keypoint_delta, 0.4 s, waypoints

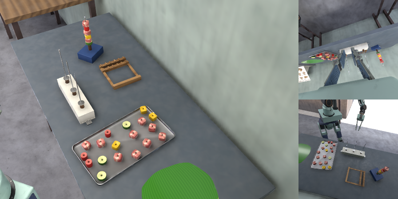R -600 903 787, 69 63 36, -47 1 88, 24. Base. Camera 1042, 0 73 68, 100 -1 0

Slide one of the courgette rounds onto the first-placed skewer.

R591502486498518442497518491 B500500500
